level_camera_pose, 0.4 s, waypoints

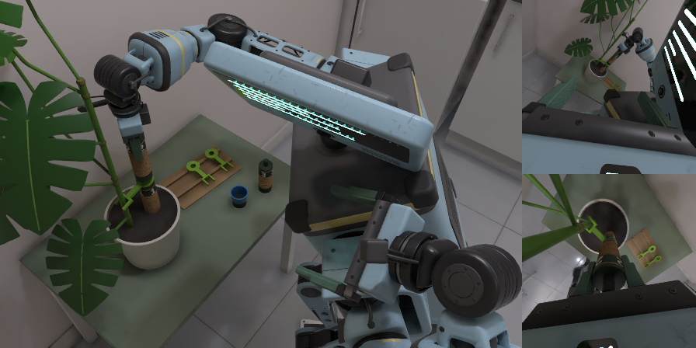R -279 827 761, 0 100 -1, -33 1 95, 43. L 96 549 352, -66 47 58, 41 -41 81, 110. Base. Camera 1226, 1 77 64, 100 -2 0
R430707440500600499467501595043 L524637338434547558541459581110 B500500500

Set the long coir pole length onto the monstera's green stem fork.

R430708440499600499477501597038
